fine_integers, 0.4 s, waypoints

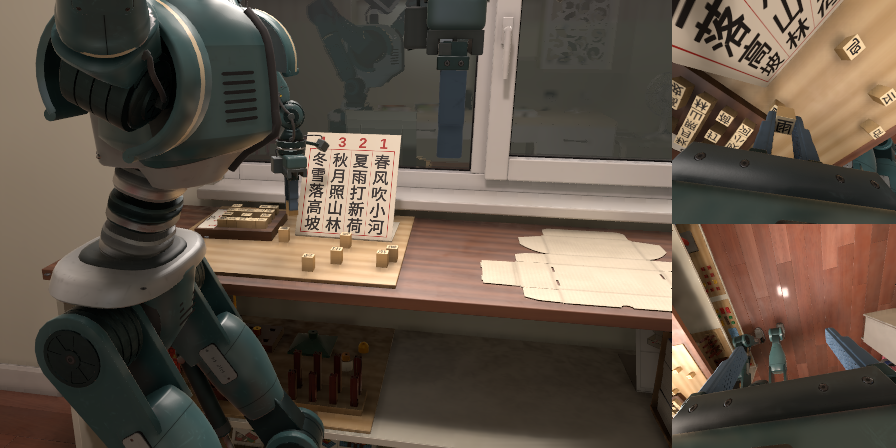R 401 -262 392, 0 0 -100, 0 -100 0, 110. L 50 530 103, 0 -1 -100, 47 -88 1, 23. Base. Camera 395 -862 478, -16 94 -28, 99 17 0
40097,-26189,39187,-31409,3,-19,11000,4978,53038,10293,30375,7649,-101,2273,0,0,0

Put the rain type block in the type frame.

40114,-26185,39142,-31405,9,-10,11000,828,54687,10509,25209,18534,-298,0,20,-1,-1
